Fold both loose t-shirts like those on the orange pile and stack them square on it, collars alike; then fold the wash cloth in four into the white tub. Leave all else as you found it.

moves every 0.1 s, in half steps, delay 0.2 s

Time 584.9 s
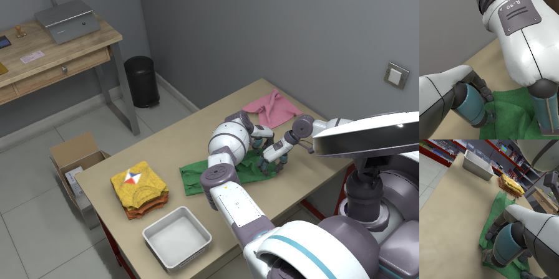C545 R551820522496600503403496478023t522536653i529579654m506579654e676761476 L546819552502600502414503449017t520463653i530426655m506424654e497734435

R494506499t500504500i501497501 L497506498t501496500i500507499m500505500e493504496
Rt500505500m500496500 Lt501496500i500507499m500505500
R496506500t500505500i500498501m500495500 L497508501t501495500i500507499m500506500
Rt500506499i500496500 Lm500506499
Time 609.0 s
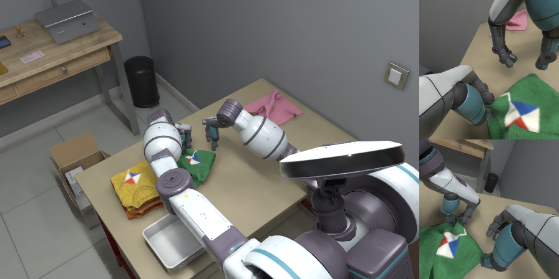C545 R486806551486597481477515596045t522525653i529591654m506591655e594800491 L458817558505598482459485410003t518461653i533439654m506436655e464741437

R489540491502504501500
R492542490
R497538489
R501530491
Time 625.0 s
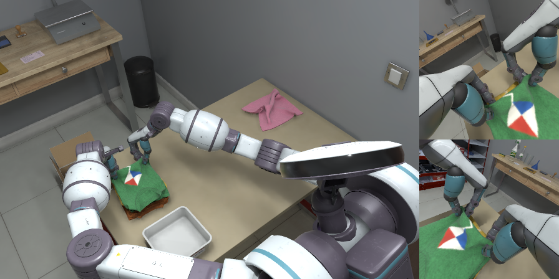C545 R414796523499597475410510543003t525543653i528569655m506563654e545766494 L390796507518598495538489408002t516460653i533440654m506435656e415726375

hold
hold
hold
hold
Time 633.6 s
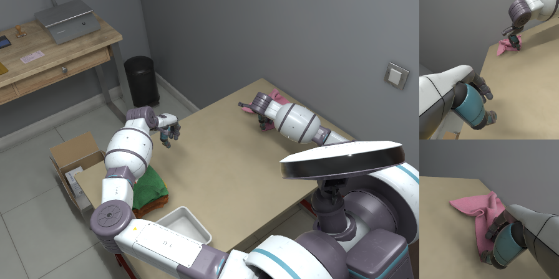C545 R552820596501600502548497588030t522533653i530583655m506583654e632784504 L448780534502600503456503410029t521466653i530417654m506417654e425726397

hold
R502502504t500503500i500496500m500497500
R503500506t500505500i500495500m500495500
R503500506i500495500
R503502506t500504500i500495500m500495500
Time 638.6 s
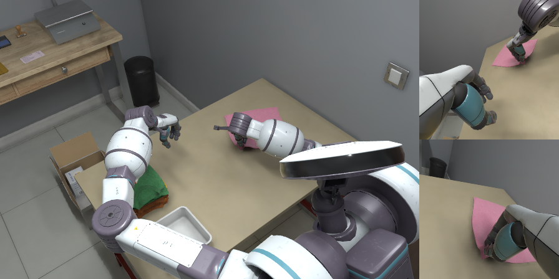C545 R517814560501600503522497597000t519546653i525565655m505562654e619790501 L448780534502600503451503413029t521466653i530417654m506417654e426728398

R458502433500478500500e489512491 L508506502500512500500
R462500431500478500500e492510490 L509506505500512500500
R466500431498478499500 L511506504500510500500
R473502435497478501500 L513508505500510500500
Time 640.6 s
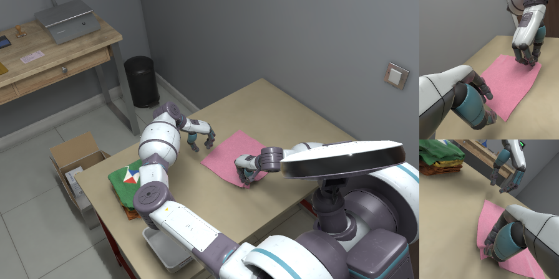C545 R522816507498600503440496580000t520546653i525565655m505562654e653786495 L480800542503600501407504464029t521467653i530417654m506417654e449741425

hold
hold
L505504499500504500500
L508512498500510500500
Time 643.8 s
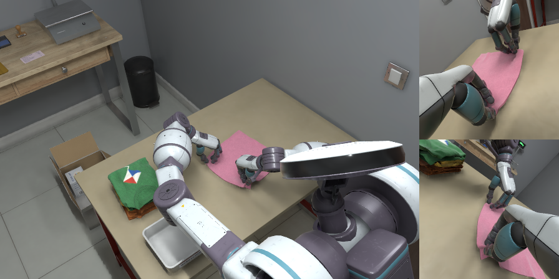C545 R522816507498600503440497580000t520546653i525565655m505562654e653785496 L486819541503600501401503488005t521457653i530431655m506431654e461749433

Lt500496500i500505500m500505500
Lt500496500i500506499m500505500
Lt500496500m500505500
Lt501495500
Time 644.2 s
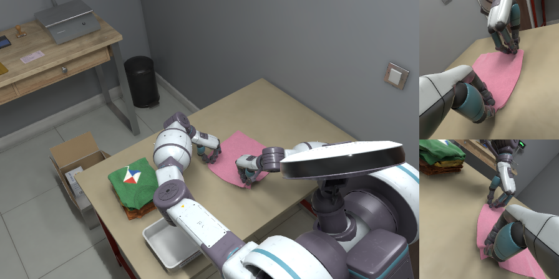C545 R522816507498600503440497580000t520546653i525565655m505562654e653785496 L486819541503600501401503488000t521453653i530437655m506437655e461749433

Lt501494500
Lt500494500
Lt500492499
Lt501494498m500502499
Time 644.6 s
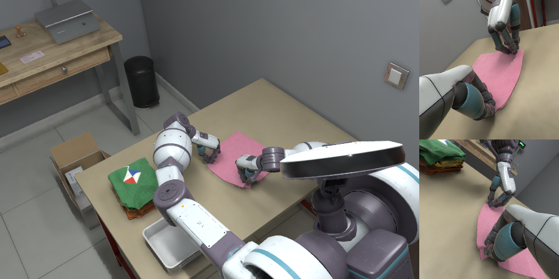C545 R522816507498600503440497580000t520546653i525565655m505562654e653785496 L486819541503600501401503488000t521451654i530438654m506438655e461749433

L500504500t501489496i500506498m500504498e497494501
R502498501498502499500 L502494501499500502500t502481493i499512496m500507497
R502494501498506499500 L502482501499498502500t504472489i499518493m501510495
R503488502497508498500 L502470501501498503500t504472488i499519492
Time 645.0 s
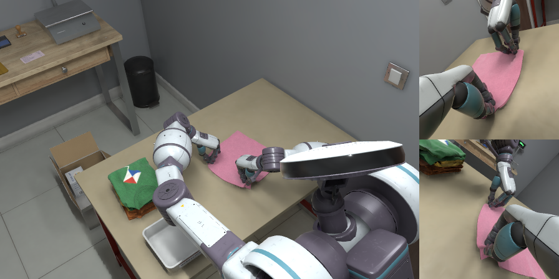C545 R522816507499600502440497580000t520546653i525565655m505562654e653786496 L486819541503600501401503488000t520449654i530437655m506440654e460748433

R503484502497510498500 L500464500500496504500t505472488
R505480503498510499500 L501462498499496502500m501506496
R505478503498510499500 L501464498499494502500
R507474504498508499500 L499464497500492500500t506472488i503520492
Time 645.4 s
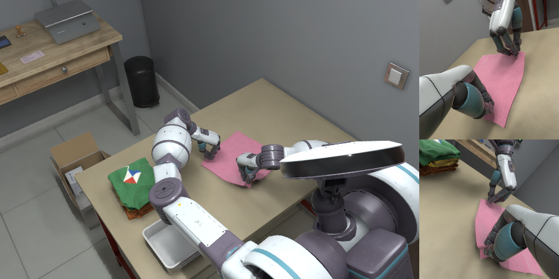C545 R523813507499600500446499584000t520546653i525565655m505562654e651786497 L487812541500600500401501486000t519449653i525437655m506442654e458745431

R509470505499508497500 L501462498500490500500t503500500i504500500m500494501
R510466506501508498500 L498464496500490500500t502500500i502499500e476480486
R509462508500508500500 L498466496500490500500e478480487
R510464506500508500500 L498470496501492498500e481486489
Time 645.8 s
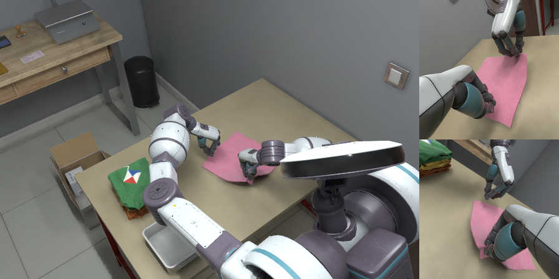C545 R525807508500600500451500587000t520546653i525565655m505562654e649785498 L486804540500600500402500479000t520450654i530438655m506438654e453742429

R509470505500506500500 L499476497501494498500
R504482505 L499486497
L501496498498498499500
R500500500 L500500500
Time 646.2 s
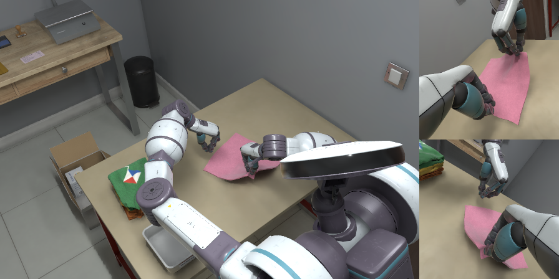C545 R527800509499600500454500589000t520546653i525565655m505562654e648783500 L486799540500600501403500475000t519451654i529438654m506436655e450739426

hold
hold
hold
hold
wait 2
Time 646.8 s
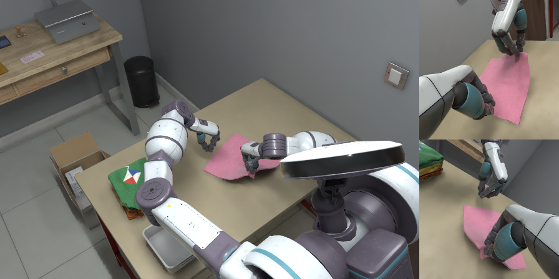C545 R527800509500600500454500589000t520546653i525565655m505562654e648783500 L486799540500600500403500474000t519451654i529438654m506436655e450739427

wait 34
L502506497t502498499i500497500
L504510493t502505500i500491501m499492501
L505516487501500498500t502514501i500480502m499480501
L506518485t503520500i500474501m500474501
L506520485501500498500t501520499i500479499m500483499
L507520488501500498500t500512499i500485499m500491499
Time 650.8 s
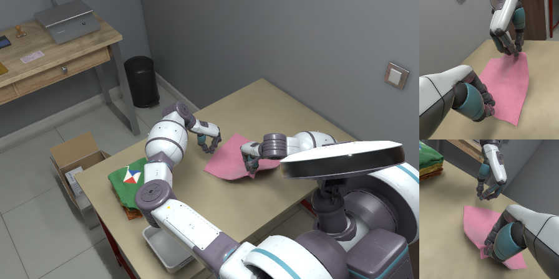C545 R527800509500600500454500589000t520546653i525565655m505562654e648783500 L487802538501600500403501474014t521460654i529428657m505423656e448742424

L507522488i500493499m500497499
L506524490501500498500
L504522493
L503524495499500497500
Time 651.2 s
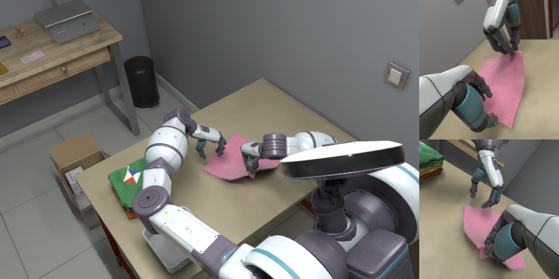C545 R527800509500600500454500589000t520546653i525565655m505562654e648783500 L489806535502600501403502474045t521475653i529409655m506409655e447745422

L502524497e502508497
L502526497e501508498
L501524498e501508498
L501526498e504514498
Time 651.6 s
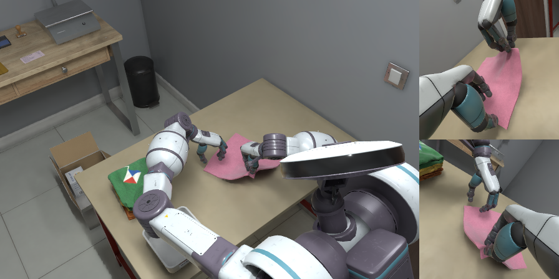C545 R527800509500600500454500589000t520546653i525565655m505562654e648783500 L489811534503600501403503474046t521475653i529409655m506409654e447747421

L501524498e504512498
L501524498e505512499
L500522500e505510499
L500518500
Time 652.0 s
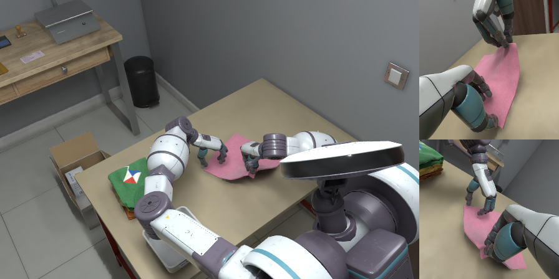C545 R527800509500600500454500589000t520546653i525565655m505562654e648783500 L490816534503600501403503474046t521475653i529409655m506409654e448750421

L500510500
hold
L500502500
hold
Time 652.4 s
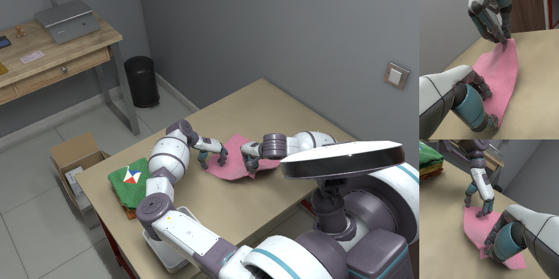C545 R527800509500600500454500589000t520546653i525565655m505562654e648783500 L490819534503600501403503474046t521475653i529409655m506409654e449751421

Lt500496500i500502500m500502500
L502502501t500493500i500506500m500505500
hold
L504502500t500494500i500506500m500505500
L504502500t500495500i500506500m500505500
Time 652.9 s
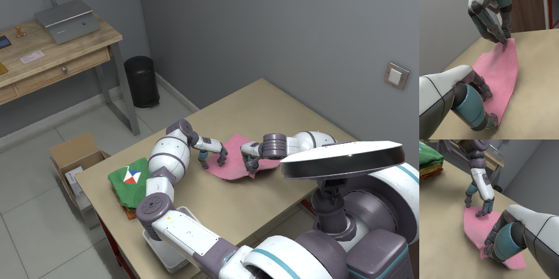C545 R527800509500600500454500589000t520546653i525565655m505562654e648783500 L490819534503600501403503474035t521469654i529414655m506413654e449751421

L504502500t500495500i500506500m500505500
L503502502t500495500i500506500m500505500
L503502502t500495500i500506500m500505500
L503502502t500495500i500506500m500505500
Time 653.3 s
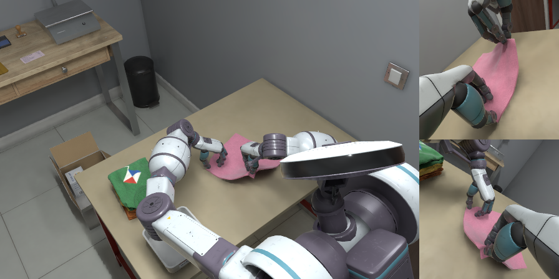C545 R527800509500600500454500589000t520546653i525565655m505562654e648783500 L490819534503600501403503474025t521465654i529420655m506419655e449751422

L504502500t500495500i500506500m500505500
L504502500t500494500i500506500m500505500
L503502502t500494500i500507500m500505500
L503502502t500494500i500507500m500505500
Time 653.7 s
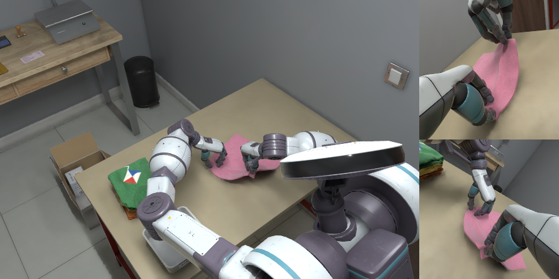C545 R527800509500600500454500589000t520546653i525565655m505562654e648783500 L491819534503600501403503474013t521459654i529427655m506425655e449751422

Lt500494500i500507500m500505500
L502502501t500494500i500508499m500506500
L502502501t501493499m500506499
Lt501496499i500506498m500506499
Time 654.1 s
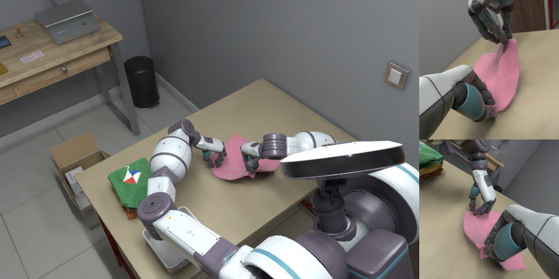C545 R527800509500600500454500589000t520546653i525565655m505562654e648783500 L492819534503600501403503474002t521454654i529434656m506430655e450751422

Lm500506500
Lm500506500
Lt501494498m500501499
Lt501489497i500506498m500502498
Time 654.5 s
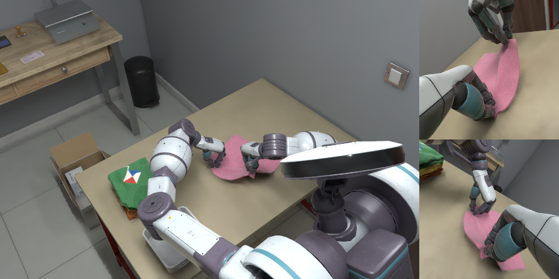C545 R527800509500600500454500589000t520546653i525565655m505562654e648783500 L492819534503600501403503474000t521455655i530436655m505436656e450751422

Lt501486497i500508498
hold
Lt501489497
Lt501490497m501504498
Li499505498
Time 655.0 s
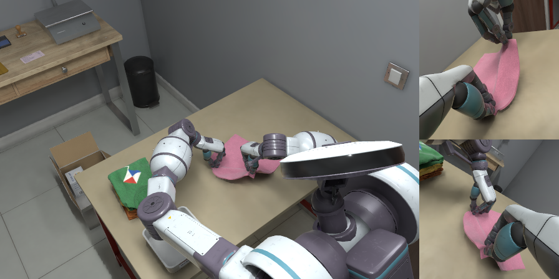C545 R527800509500600500454500589000t520546653i525565655m505562654e648783500 L492819534503600501403503474000t521451654i530439654m505434655e450751422

hold
L502500501t502487496i499507497m500505498
L503492499t503479492i499512495m501508496
L503484499t504470488i499517492m501510495
L503474499m501510495
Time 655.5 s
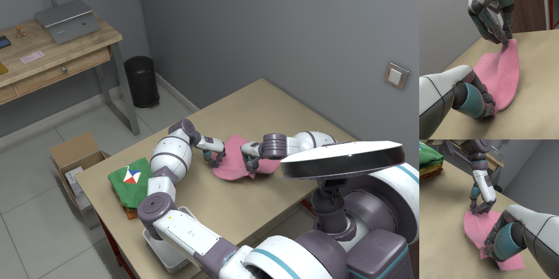C545 R527800509500600500454500589000t520546653i525565655m505562654e648783500 L492819534503600501403503474000t520452654i530441654m506435655e449751422

L503468499501500503500t505469487
L500464500i499516493
L500464500499498502500e491474499
L497466501e491474499
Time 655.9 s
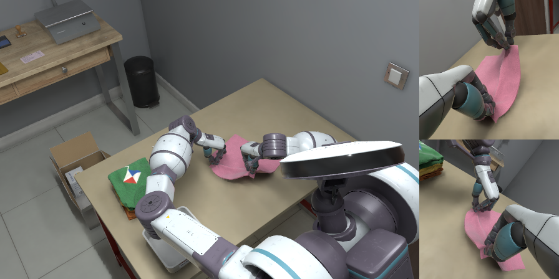C545 R527800509500600500454500589000t520546653i525565655m505562654e648783500 L493812534502600501403502474000t519452654i530442653m506436654e448748421

L497466501
L497468501499498502500i497515493
L496464502
L496468502499498502500
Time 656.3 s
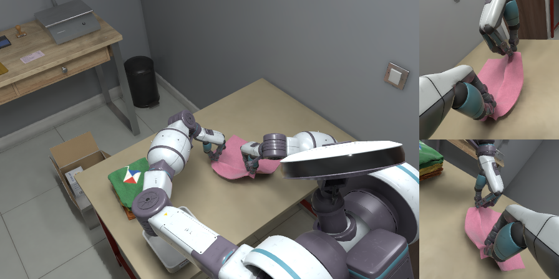C545 R527800509500600500454500589000t520546653i525565655m505562654e648783500 L492804534501600500404501472000t520450654i531442653m506436655e446744421

L497478501500498500500
L500486500
hold
L500500500
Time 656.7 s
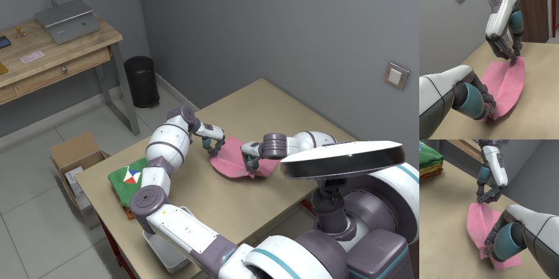C545 R527800509500600500454500589000t520546653i525565655m505562654e648783500 L491800535500600501404500471000t520450654i531442653m506436655e445741421

hold
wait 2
R503486502501500498500 L498486499500496500500
R506472506501496498500 L499470497500492500500
R509458508503494499500 L497454494503488499500e477476484
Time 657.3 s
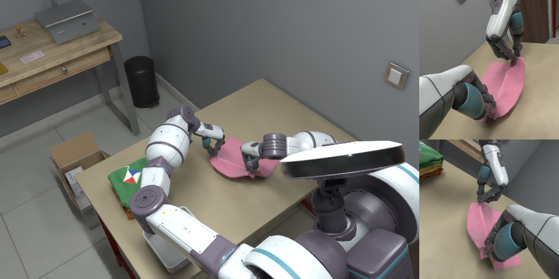C545 R527799510500600501454500589000t520546653i525565655m505562654e648783500 L491799535500600501405501470000t520450654i531442653m506436655e445741421

R511454509503494499500 L496448491503486499500e472472477
R509448508503492499500 L495444488504486498500e470472473
R507448509502492497500 L496444486502484497500
R505450508502492497500 L493446484502480497500
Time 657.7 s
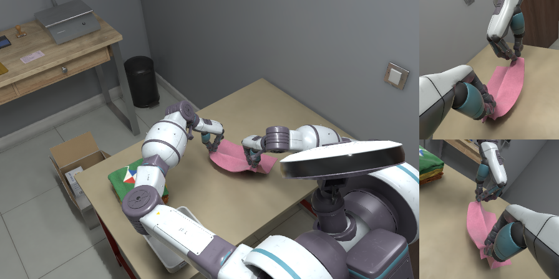C545 R529790511500600502450498587000t520546653i525565655m505562654e649778503 L491789533501600502408501462000t520450654i531442653m506436655e439736417

R503448506503492499500e496472519 L491446481504478498500
R502448504504492500500e499472518 L490448473504476498500
R502448504504492500500 L489448468504474498500
R502452504504492498500 L489452463504474498500
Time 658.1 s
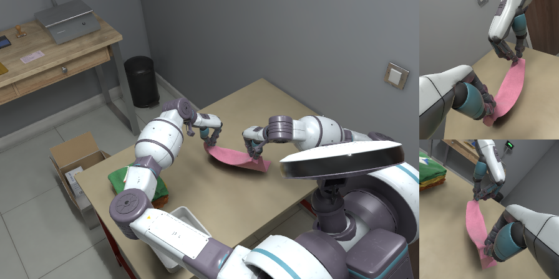C545 R530779513501600505445497584000t520546653i525565655m505562654e648773507 L489778529501600505415504448000t519450654i531442653m506436654e432730409

R501452505504492498500 L488450465504474498500e464468446
R499450506503490499500 L490450466504474498500e468462448
R499450509503488499500 L492450470504474498500e472462453
R498450511503486499500 L495450474503474499500t502499500i499494501m500495502
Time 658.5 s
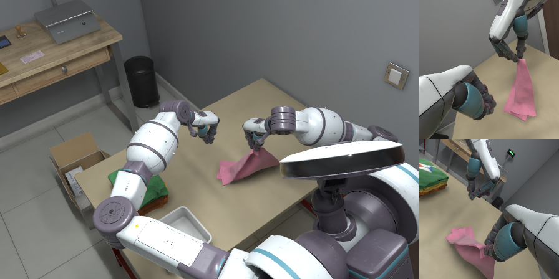C545 R530768514501600508439495579000t520546653i525565655m505562654e646768510 L487767521501600508428507431000t519449653i531442653m506441652e425724397

R496454514502486501500 L495454476503474499500
R495460516502488501500 L495460481503478499500
R497470512502490501500 L496470484501482498500t503485495i499508496m500503499
R498482508502494501500 L498482492t504480493i499513495m500505498
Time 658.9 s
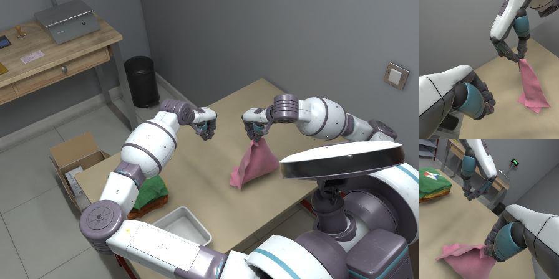C545 R529759517500600509432493573000t520546653i525565655m505562654e645764512 L485758517500599510441508420000t520449653i530435655m506436654e421717390

hold
Lt503485495i499510496
Lt503490496i499507497m500502499
Lt503491497
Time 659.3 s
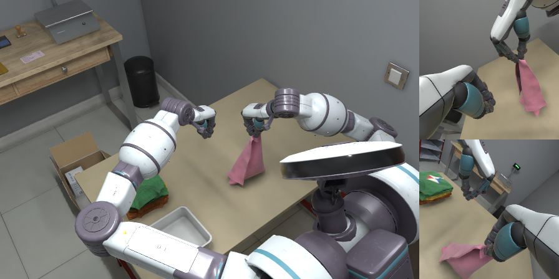C545 R529757518500600510431493572000t520546653i525565655m505562654e645763513 L485756516500599510443509418000t520447653i531436655m506437654e420715388

Lt503489496
Lt503485495i499510496m501504498
hold
hold
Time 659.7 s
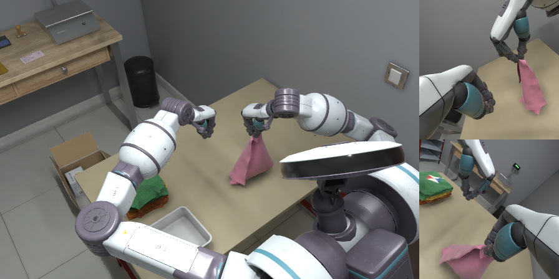C545 R529757518500599510431493572000t520546653i525565655m505562654e645763513 L485756516500599510443509418000t520447653i530436654m506437654e420715388

Lt503486495m500503498
Lt503487495i499509496
hold
Lt504485494i499510496m500504498
